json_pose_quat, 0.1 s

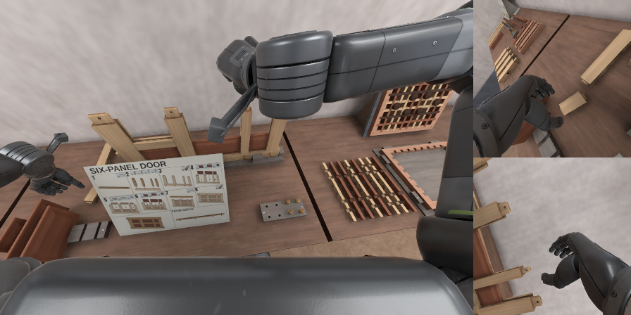R 409 -9 468, 62 -17 -77, 66 65 39, 50, tips 15 14 124, 21 79 125, 4 80 125, -12 80 121, -28 81 109. L 320 619 124, -3 -15 -99, -12 -98 15, 55, tips 15 -12 125, 21 -82 126, 4 -82 126, -12 -83 121, -28 -85 109. Base. Head 0 55. Camera 62 1 672, 57 0 -82, 0 -100 0
{"right": {"position": [0.409, -0.009, 0.468], "rotation": [0.335, 0.415, 0.843, 0.065], "gripper": 0.050, "thumb": [0.015, 0.014, 0.124], "index": [0.021, 0.079, 0.125], "middle": [0.004, 0.080, 0.125], "ring": [-0.012, 0.080, 0.121], "little": [-0.028, 0.081, 0.109]}, "left": {"position": [0.320, 0.619, 0.124], "rotation": [0.075, 0.995, -0.059, -0.010], "gripper": 0.055, "thumb": [0.015, -0.012, 0.125], "index": [0.021, -0.082, 0.126], "middle": [0.004, -0.082, 0.126], "ring": [-0.012, -0.083, 0.121], "little": [-0.028, -0.085, 0.109]}, "base": [0.000, 0.000, 0.000], "head": [-0.001, 0.958]}

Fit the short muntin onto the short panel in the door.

{"right": {"position": [0.410, -0.009, 0.468], "rotation": [0.335, 0.415, 0.844, 0.065], "gripper": 0.051, "thumb": [0.015, 0.015, 0.124], "little": [-0.028, 0.082, 0.109]}, "left": {"position": [0.318, 0.620, 0.088], "rotation": [0.070, 0.997, -0.042, -0.003], "gripper": 0.056, "middle": [0.004, -0.083, 0.126], "little": [-0.028, -0.084, 0.109]}}
